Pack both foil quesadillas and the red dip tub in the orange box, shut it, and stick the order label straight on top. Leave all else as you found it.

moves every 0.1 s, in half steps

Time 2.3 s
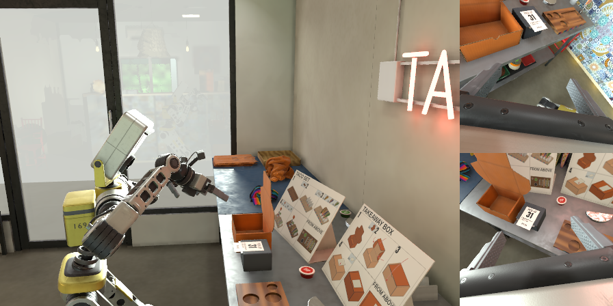C513 R488605543565562544562491422110e418605465 L454636633554558439434483427110e394659702

hold
B505500506
B518500520
B534501536
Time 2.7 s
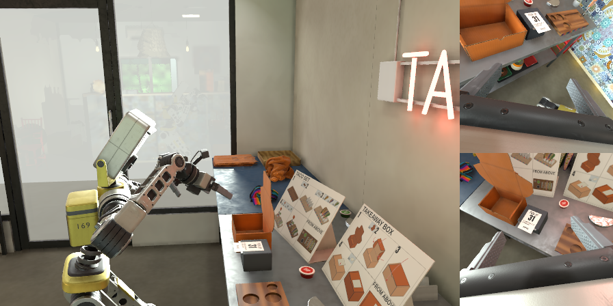C513 R493605548563562547565491424110e424605467 L456636637556558441437483424110e393659703

R507504505 L505502504 B545502547
B547502549
B539501541
R498498499 B524501525
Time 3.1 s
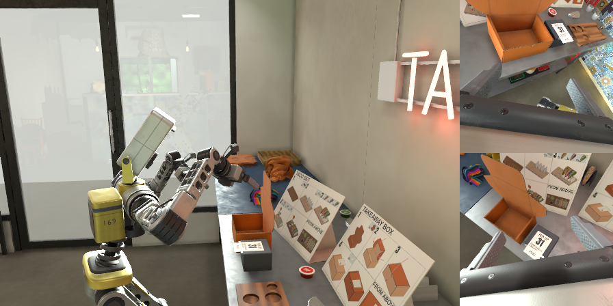C513 R515606572556563554574491434110e456605482 L466636655563558448447483417110e394659712

hold
R493496495 L497498497
hold
hold
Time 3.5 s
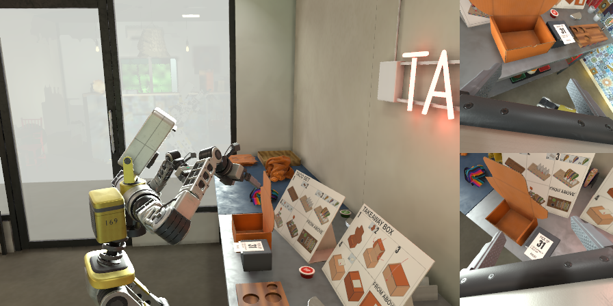C513 R515605572556562555575491434110e459605484 L466636655563558449448483416110e395659713

hold
hold
hold
R519508488503506503465
R542518475506512507500
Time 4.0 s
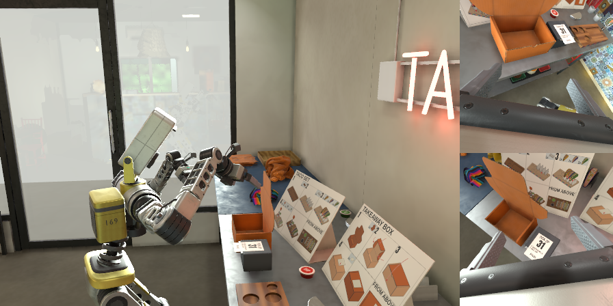C513 R516606572556562554574492433105e460607484 L466636655563558449448483416110e395659713

R567530459508518512500
R583542450510522514500
R589552450507526515500e522540504
R589560452506526517500e496486500
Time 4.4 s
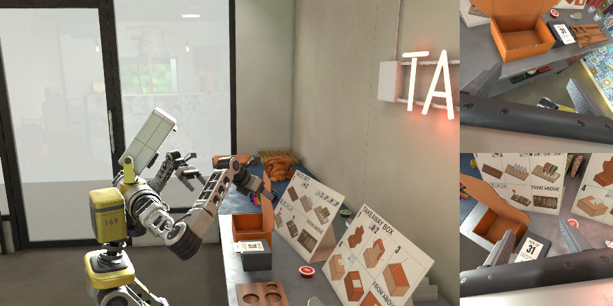C513 R533614562558565550563504422075e466617485 L466636655563558449448483416110e395659713

R583568457502524518500e488466498
R576578463499522519500e502462507
R570586473497520520500e509446516
R565588482493518519500
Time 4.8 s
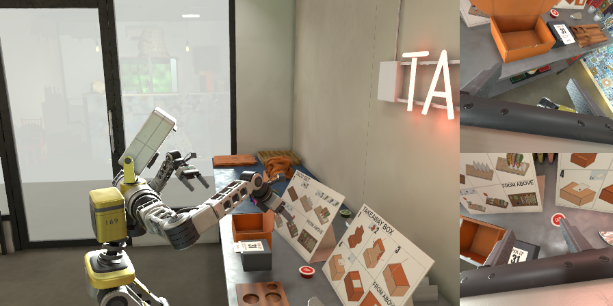C513 R549631554555573541548512413075e466609486 L466636655563558449448483416110e394659713

R558594488488518519500
R553600495484516520500
R551604502480514520500
R545604506478512519500
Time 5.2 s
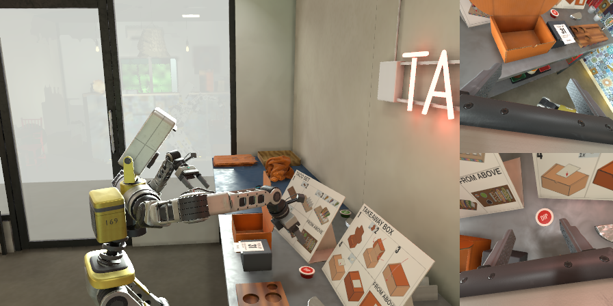C513 R561652552547585525536508407075e476596498 L466636655563558449448483416110e395659713

R535588509481510516500
R524564509485506511500
R512534509492502505500
hold
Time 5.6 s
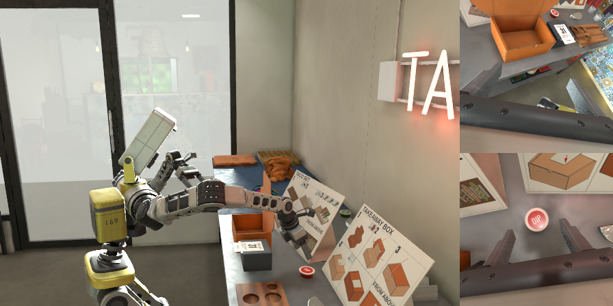C513 R566666553540591513531500405075e486593511 L466636655563558449448483416110e395659713

hold
hold
R511538506
R519576512
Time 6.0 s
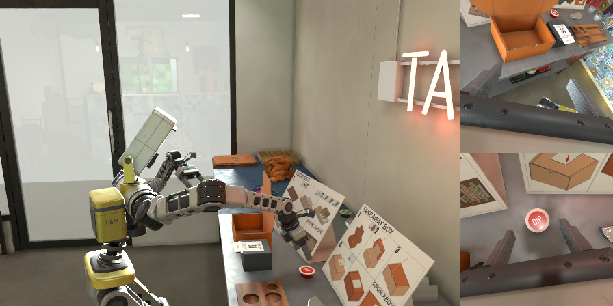C513 R567669554540591513531501405075e487594512 L465636655563558449448483416110e395659713

R521588512
R517574511
R512556507
R509540504
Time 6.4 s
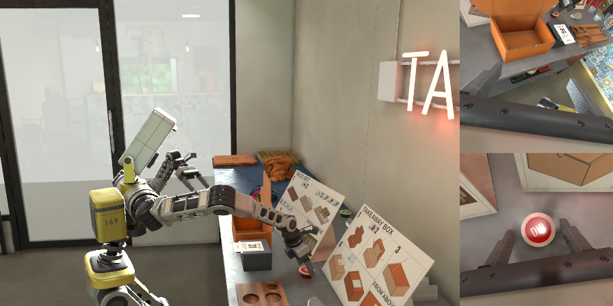C513 R571684556540591513531500405075e494600518 L466636655563558449448483416110e395659713

R504520501
hold
R500500500
hold
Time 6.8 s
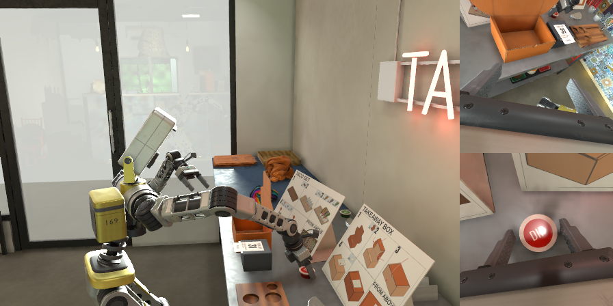C513 R572688556540591513531500405075e495602519 L466636655563558449448483416110e395659713

R500500500500500500478
hold
hold
hold
R500498500
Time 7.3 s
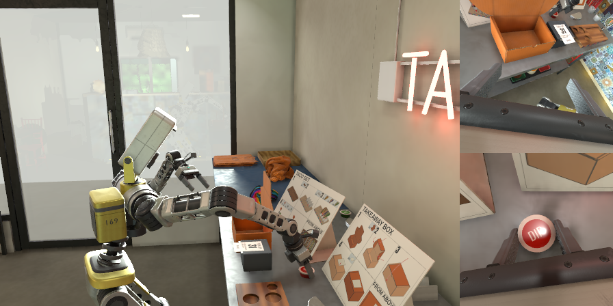C513 R572687556540591513531501405057e495601519 L466636655563558449448483416110e395659713

R500484500
R498464499
R491436495
R479418488500494500500e466472461
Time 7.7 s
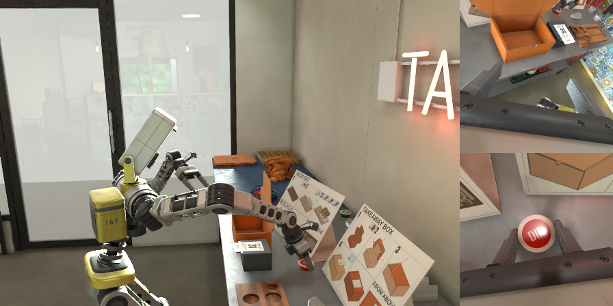C513 R571680556540591513531500405057e492598517 L466636655563558449448483416110e395659713

R461430474500482500500e452488435
R443458459499470502500e446512417
R435478452499464502500e439536408
R434488454500462500500
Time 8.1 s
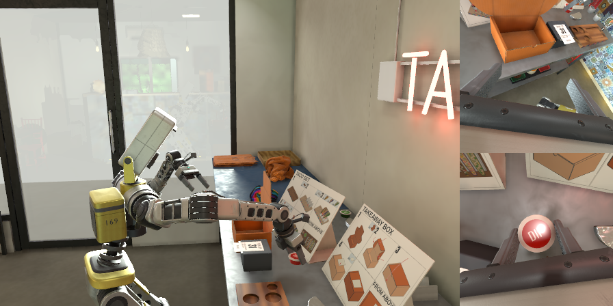C513 R560669548537591520548500412057e481600501 L466636655563558449448483416110e395659713

R442494461500466500500
R449498466499472502500e457590443
R454498470499474502500
R453498471500472500500e474670479
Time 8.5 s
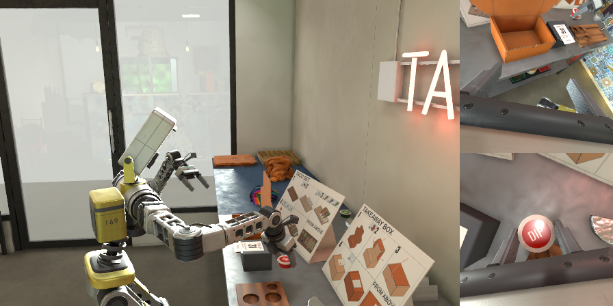C513 R548667540531590530569500427057e470621487 L466636655563558449448483416110e395659713

R453498471500472500500e477648500
R449498459497474501500e470596501
R442494456497468501500e468566501
R434494460499464502500e468554501
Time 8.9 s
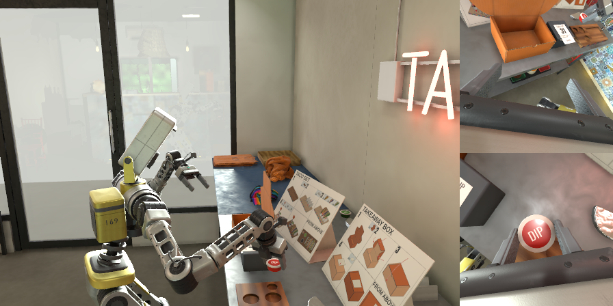C513 R536666533524590536583500444057e464646487 L466636655563558449448483416110e394659713

R432494476499462502500
R437492504499462502500
R448492547499468502500
R462492582499474502500
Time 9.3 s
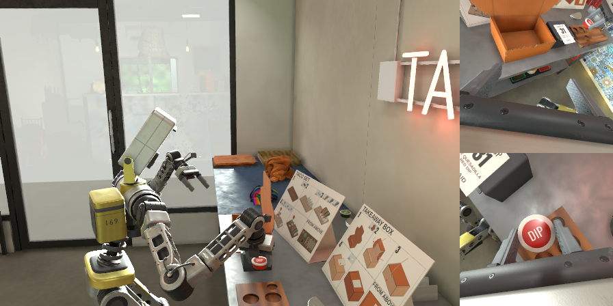C513 R525664535515590540594500465057e460652487 L466636655563558449448483416110e395659713

R480492604500482500500
R492494606500490500500
R499496594
R499496581502498501500
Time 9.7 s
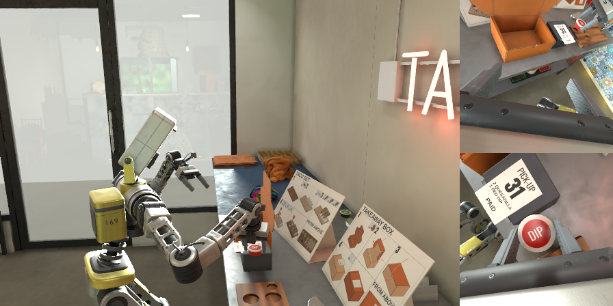C513 R522663558511591540596500474057e467637486 L466636655563558449448483416110e395659713

R503496578e525344507
R505494583503498499500e533330536
R504496596e546358565
R505496605503498499500
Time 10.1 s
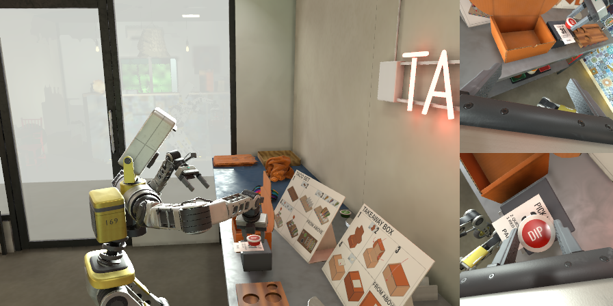C513 R523662574511591540597500475057e475604494 L466636655563558449448483416110e395659713

R503496610502498501500
R504496613502496501500
R504496615
R504496615503498499500
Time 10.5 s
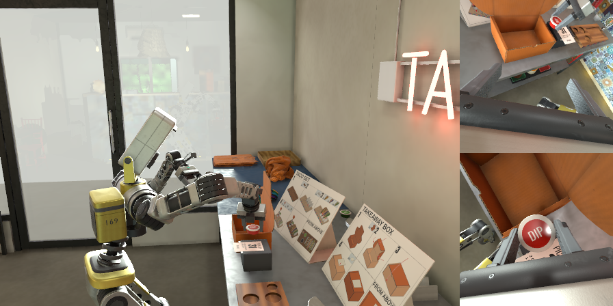C513 R523662600509591540597500478057e486589515 L466636655563558449448483416110e395659713

R504494615503498499500
R504494615503496499500e536496597
R503496610e534512590
R502498591502498501500e525514574
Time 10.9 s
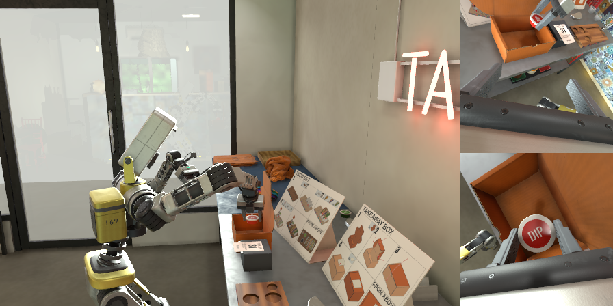C513 R524661623508591541598500480057e493587535 L466636655563558449448483416110e395659713

R502498567e521520551
R501498537e515518523
hold
hold
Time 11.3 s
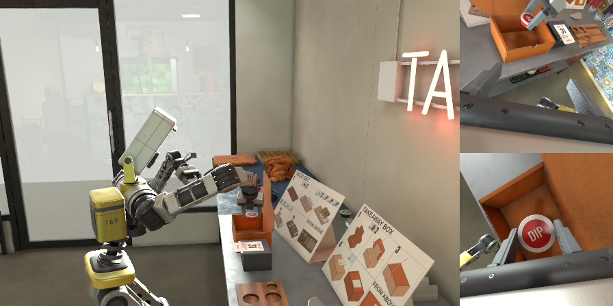C513 R524661630508591542598500480057e496589542 L466636655563558449448483416110e394659713

hold
hold
R500508500e499508502 L500508500e500508500
R500522500e499522502 L500522500e500522500
R499536502e500536500 L500538500e500538500
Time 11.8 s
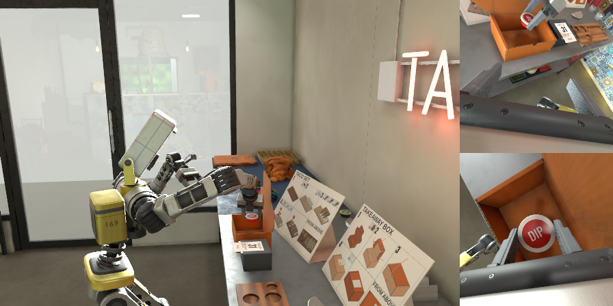C513 R524663630508591542598500480057e496592542 L466638655563558449448483416110e394661713

R499548502e501544503 L500550500e496546499
R500552500e501546503 L500552500e494548498
R500548500e502544501 L500548500e496546499
R500540500e500542500 L500540500e500540500
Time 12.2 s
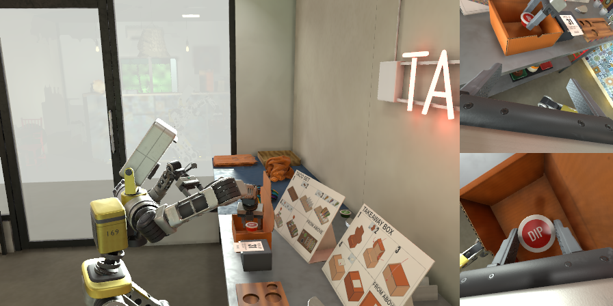C513 R524675630508591542598500480057e496601542 L466650655563558449448483416110e393671712

R500540500e500540500 L500540500e500540500
R501540498e500540500 L500540500e500540500
R500540500e500540500 L500540500e500540500
R500538500e500540500 L500538500e502540501
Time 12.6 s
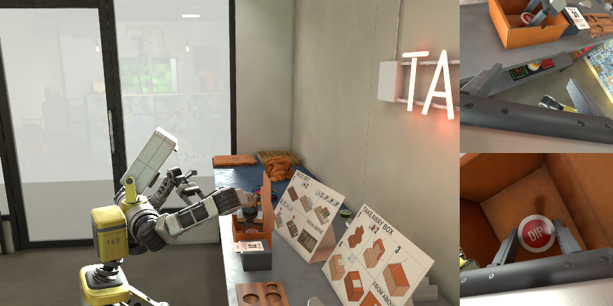C513 R524683630508591542598500480057e497610542 L466659655563558449448483416110e393680712

R500532500e498538499 L500532500e507536503
R500518500e497528497 L500518500e510522502
hold
hold
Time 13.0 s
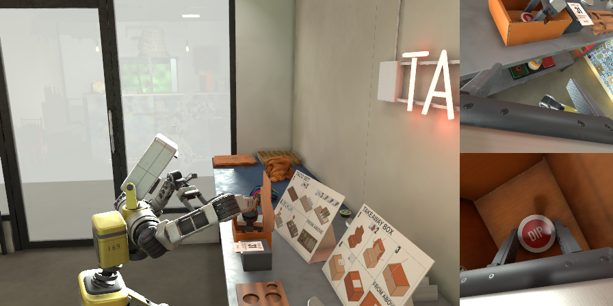C513 R524687630508591542598500480057e496616542 L466662655563558449448483416110e395685713

R500500500
hold
R500500500500500500511
hold
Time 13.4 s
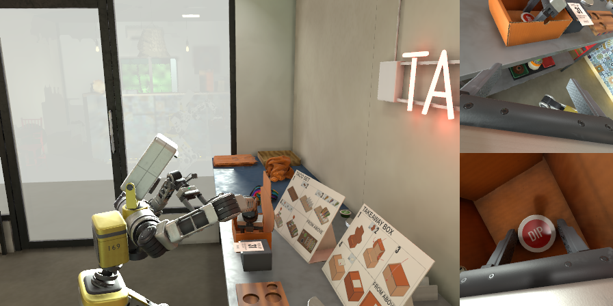C513 R524687630508591542598500480068e496615542 L466662655563558449448483416110e395685713

hold
R500484500
R500460500
R501426498
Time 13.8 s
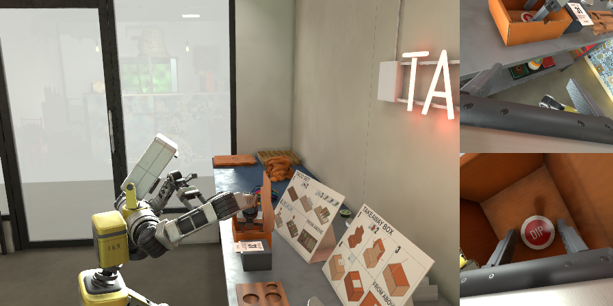C513 R524683630508591542598500480068e495614541 L466662655563558449448483416110e395685713

R500398494498502499500
R492396465494510500500e473468469
R482416425489522500500e471478440
R478438395487530501500e463478424
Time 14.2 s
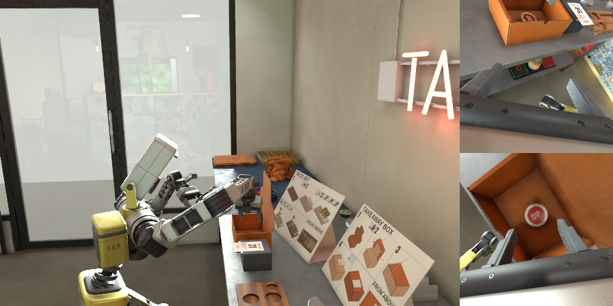C513 R522661619513592536595499470068e490608534 L466662655563558449448483416110e394685713

R474446388484532503500e454476425
R476450384482534502500e450482430
R479452381482538502500e451490432 L500500500
R491460377483542500500e455498434
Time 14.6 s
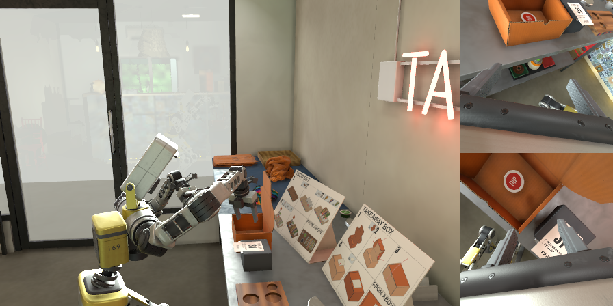C513 R517650594520596521584495446068e480604518 L466662655563558449448483416110e395685713

R507468374484544496500
R528482376488548493500
R548496379490552492500
R567508386492554488500
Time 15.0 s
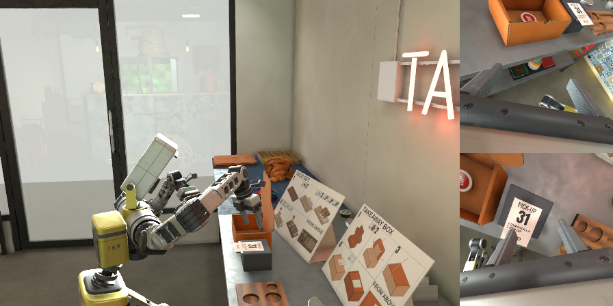C513 R522646571528596507563487424068e472607506 L466662655563558449448483416110e395685713

R580520396493554485500
R589528406496552483500
R595536414498550482500
R595540418498550482500
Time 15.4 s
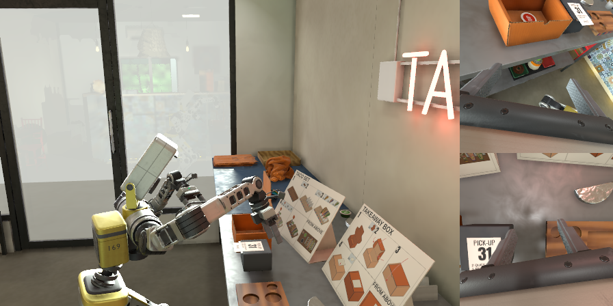C513 R543652549539591490524480405068e472611502 L466662655563558449448483416110e395685713

R594540420498550482500
R587536422500552483500
R578534425502552484500
R566530429502554484500
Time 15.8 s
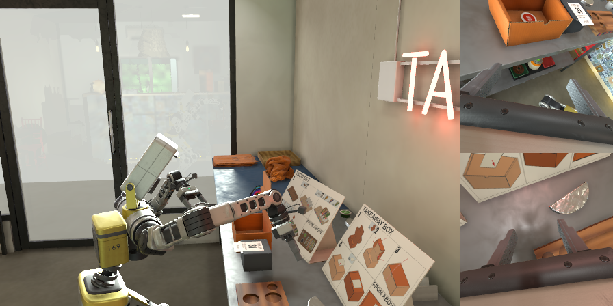C513 R560659532543587475484480403068e476612505 L466662655563558449448483416110e395685713

R555528433503554486500
R542522439504554489500e526512521
R531520441506554489500e525512520
R520516448509552493500
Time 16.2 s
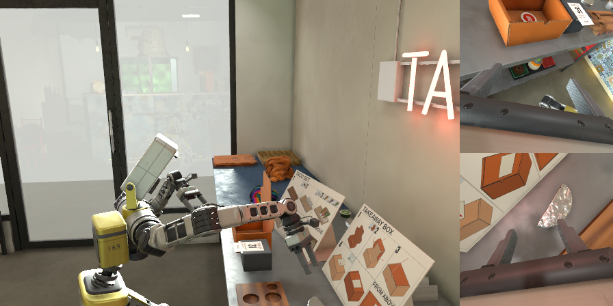C513 R568664520537585463446487417068e482614510 L466662655563558449448483416110e395685713

R511512453511552493500
R502508456510552495500
R497506458510552495500
R492506459512552496500
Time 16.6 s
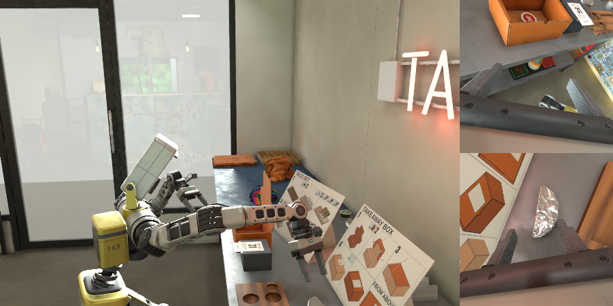C513 R569665511526587459421494439068e485615514 L466662655563558449448483416110e395685713

R491508460512552496500
R494506466510546497500
R495504474507536498500
R497502486504520500500
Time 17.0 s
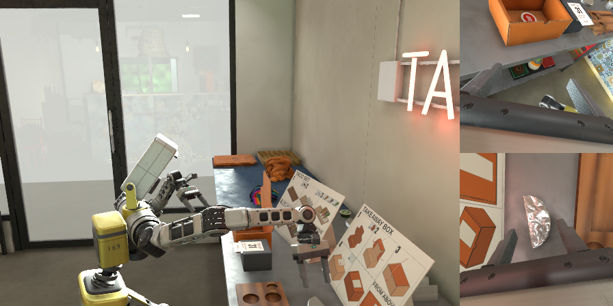C513 R567667504513590459404500470068e488617516 L466662655563558449448483416110e395685713

R498500495503508499500
hold
hold
R501506498499500502507
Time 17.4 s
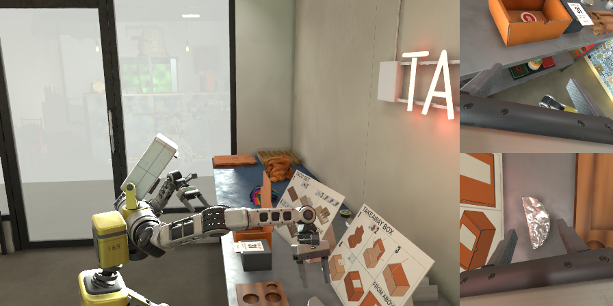C513 R567667503512591459404501472070e488617516 L466662655563558449448483416110e395685713

R505538493
R507572488500500500500
R506586485
R503576486
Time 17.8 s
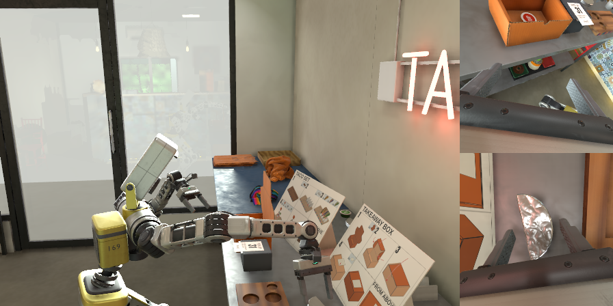C513 R568681501512591459404500472075e490622515 L466662655563558449448483416110e395685713

R504556489500502500500e507528492
R504538491
R502520494
hold
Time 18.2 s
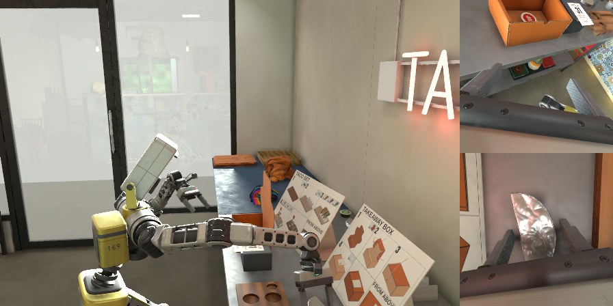C513 R568688499511591459404500473075e491626514 L466662655563558449448483416110e395685713

hold
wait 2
R500500500500500500478
hold
hold
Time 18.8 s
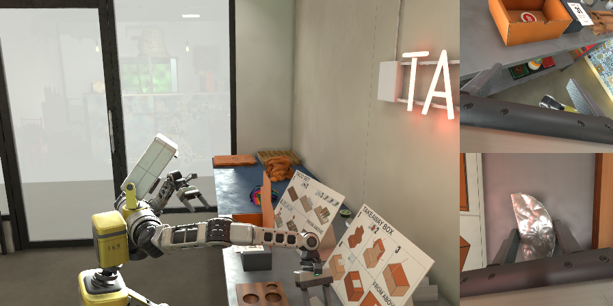C513 R568688499511591459404500473057e491626514 L466662655563558449448483416110e395685713

hold
R499490502
R499476502
R495448507500498500500
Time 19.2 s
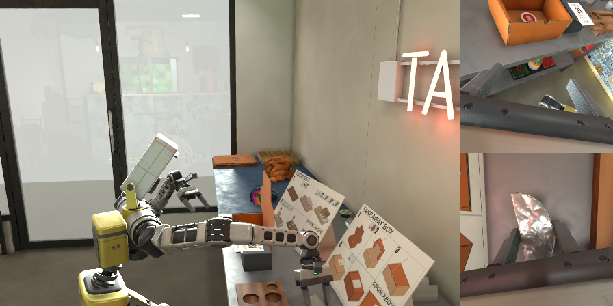C513 R568687499511591459404500473055e491625514 L466662655563558449448483416110e395685713

R487416517500496500500
R466408532500488500500
R442432546500480500500
R423456556500472500500
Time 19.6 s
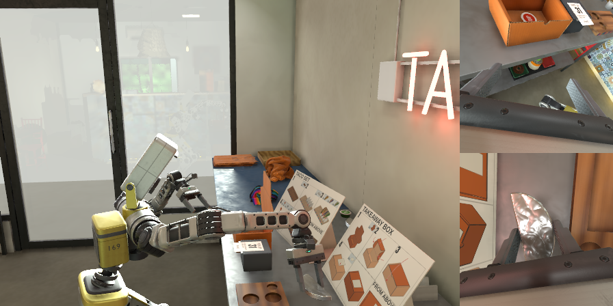C513 R561669506515591461406500465055e483616509 L466662655563558449448483416110e395685713

R413466565500466500500e435494435
R411470576500460500500
R418474587499456502500
R430476595499450502500
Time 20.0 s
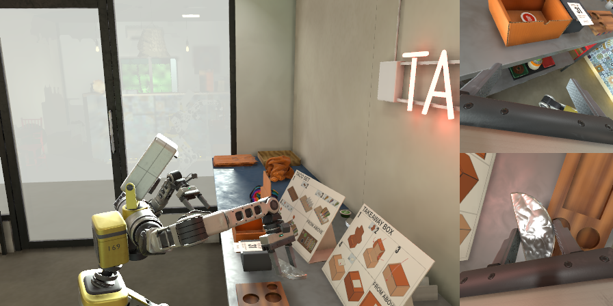C513 R543663522527590466420501440055e471616498 L466662655563558449448483416110e395685713

R443480598501448503500
R455486596501446503500
R461488597499444502500
R463488597500444500500e503490508
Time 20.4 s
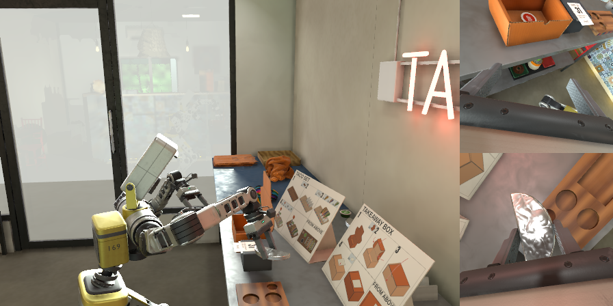C513 R534659539536590477445500416055e468613497 L466662655563558449448483416110e395685713

R464488595502446501500
R465490594501446503500
R466490596501444503500
R466490596502444501500
